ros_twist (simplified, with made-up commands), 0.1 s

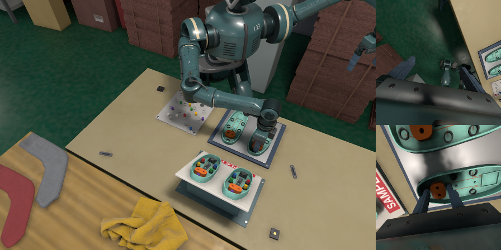R 554 -94 34, 0 0 -100, -69 72 0, 43. L 471 342 271, -1 -1 -100, 0 -100 1, 110. Base. Camera 1048 -539 897, -61 18 -77, 29 96 -1

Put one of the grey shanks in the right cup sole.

right_twist: {linear: {x: 0.000, y: -0.001, z: 0.029}, angular: {x: 0.00, y: 0.00, z: 0.00}}
right_gripper: {position: 0.048}
left_twist: {linear: {x: 0.000, y: 0.000, z: 0.000}, angular: {x: 0.00, y: 0.00, z: 0.00}}
left_gripper: {position: 0.110}
cmd_vel: {linear: {x: 0.000, y: 0.000}, angular: {z: 0.00}}
